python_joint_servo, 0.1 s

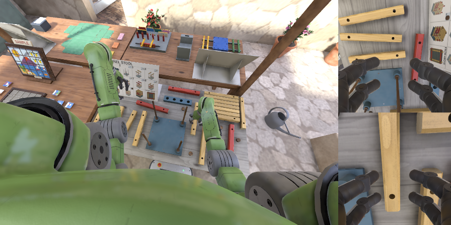R joints -12 -15 54 46 149 101 -108, 462 -115 81, 1 0 -100, -2 -100 0, 42, tips 19 -29 146, 18 29 146, -18 29 146, -18 -29 147. L joints 25 -21 88 49 113 157 -99, 443 366 332, 0 0 -100, 99 -11 0, 42, tips 18 29 147, 18 -29 147, -18 -29 146, -18 29 147. Torso joints 824. Base. Camera 92 13 910, 43 9 -90, 20 -98 0
right.servo_j([-0.209, -0.267, 0.937, 0.801, 2.600, 1.761, -1.885])
right.gripper.move(0.042)
right.move_thumb(0.019, -0.029, 0.146)
right.move_index(0.018, 0.029, 0.146)
right.move_middle(-0.018, 0.029, 0.146)
right.move_ring(-0.018, -0.029, 0.147)
left.servo_j([0.436, -0.366, 1.544, 0.849, 1.966, 2.733, -1.722])
left.gripper.move(0.042)
left.move_thumb(0.018, 0.029, 0.147)
left.move_index(0.018, -0.029, 0.147)
left.move_middle(-0.018, -0.029, 0.146)
left.move_ring(-0.018, 0.029, 0.147)
torso.move(0.824)
base.move(0.000, 0.000, 0.000)

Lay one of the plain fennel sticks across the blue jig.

right.servo_j([-0.211, -0.167, 0.923, 0.739, 2.581, 1.798, -1.901])
right.move_middle(-0.018, 0.028, 0.146)
right.move_ring(-0.018, -0.028, 0.146)
left.servo_j([0.437, -0.371, 1.548, 0.850, 1.965, 2.734, -1.724])
left.move_thumb(0.018, 0.028, 0.147)
